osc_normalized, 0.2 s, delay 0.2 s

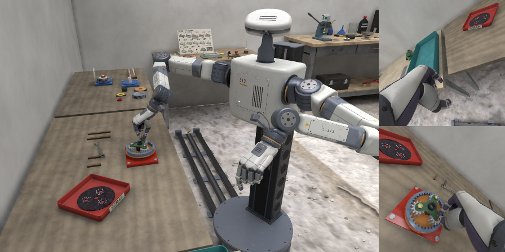R 482 -333 83, 0 1 -100, 86 -50 0, 0, tips 14 42 123, 17 53 124, 7 44 67, -10 40 60, -21 41 54. L 493 277 163, 0 0 -100, -99 17 0, 32, tips 15 -14 124, 15 -79 126, 6 -43 74, -9 -40 66, -21 -39 60. Base. Camera 1109 682 705, -61 -67 -44, -74 67 -1

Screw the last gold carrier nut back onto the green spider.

[0.000, 0.000, 0.000, 0.002, 0.000, -0.650, 1.00, 0.000, 0.008, -0.007, 0.000, 0.000, 0.000, 0.000, 0.000, 0.000, 0.000, 0.000, 0.000, 0.000, 0.000, 0.000, 0.000, 0.000, 0.000, 0.000, 0.000, 0.000, 0.33, 0.000, 0.000, 0.000, 0.000, 0.000, 0.000, 0.000, 0.000, 0.000, 0.000, 0.000, 0.000, 0.000, 0.000, 0.000, 0.000, 0.000, 0.000]
